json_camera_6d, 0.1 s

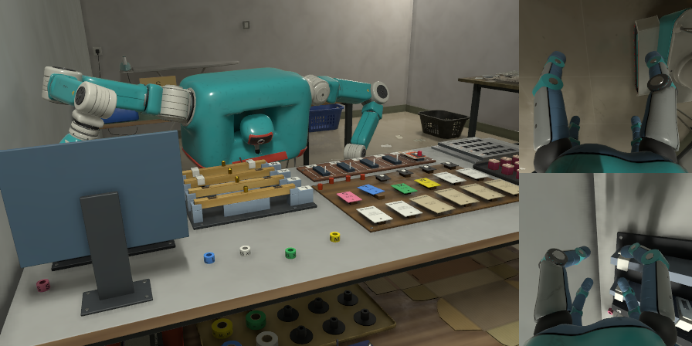R -444 34 968, -40 90 15, 83 43 -36, 60, tips 0 -36 123, 37 0 123, 0 37 123, -37 0 123. L 376 124 1718, 4 94 33, -45 31 -83, 126, tips 0 73 123, 73 0 123, 0 -73 123, -73 0 123. Base. Camera 1241, -4 -94 -33
{"right": {"position": [-0.444, 0.034, 0.968], "rotation": [0.387, 0.016, 0.922, 0.830, 0.429, -0.356], "gripper": 0.060, "thumb": [0.000, -0.036, 0.123], "index": [0.037, 0.000, 0.123], "middle": [0.000, 0.037, 0.123], "ring": [-0.037, 0.000, 0.123]}, "left": {"position": [0.376, 0.124, 1.718], "rotation": [0.890, 0.115, -0.442, -0.455, 0.313, -0.834], "gripper": 0.126, "thumb": [0.000, 0.073, 0.123], "index": [0.073, 0.000, 0.123], "middle": [0.000, -0.073, 0.123], "ring": [-0.073, 0.000, 0.123]}, "base": [0.000, 0.000, 0.000]}

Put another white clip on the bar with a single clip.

{"right": {"position": [-0.443, 0.043, 0.971], "rotation": [0.387, 0.016, 0.922, 0.830, 0.428, -0.356], "gripper": 0.060, "thumb": [0.000, -0.036, 0.123], "index": [0.037, 0.000, 0.123], "middle": [0.000, 0.037, 0.123], "ring": [-0.037, 0.000, 0.123]}, "left": {"position": [0.377, 0.124, 1.718], "rotation": [0.890, 0.115, -0.442, -0.455, 0.314, -0.834], "gripper": 0.126, "thumb": [0.000, 0.073, 0.123], "index": [0.073, 0.000, 0.123], "middle": [0.000, -0.073, 0.123], "ring": [-0.073, 0.000, 0.123]}, "base": [0.000, 0.000, 0.000]}
